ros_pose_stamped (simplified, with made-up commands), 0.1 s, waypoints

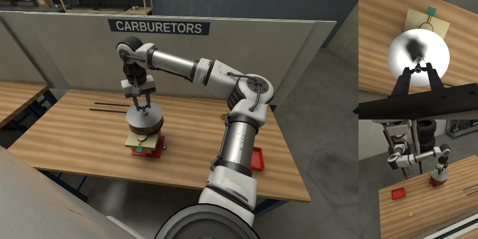R 587 366 234, 0 1 -100, -75 66 1, 35. Base. Head 26 47. Camera 242 35 640, 61 30 -73, 44 -90 0
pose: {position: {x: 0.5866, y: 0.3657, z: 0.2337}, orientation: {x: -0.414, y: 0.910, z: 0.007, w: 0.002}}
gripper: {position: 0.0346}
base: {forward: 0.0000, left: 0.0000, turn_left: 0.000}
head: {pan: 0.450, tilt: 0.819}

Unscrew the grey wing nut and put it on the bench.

pose: {position: {x: 0.5902, y: 0.3573, z: 0.2487}, orientation: {x: -0.415, y: 0.910, z: 0.006, w: 0.003}}
gripper: {position: 0.0005}
base: {forward: 0.0000, left: 0.0003, turn_left: 0.000}
head: {pan: 0.453, tilt: 0.819}
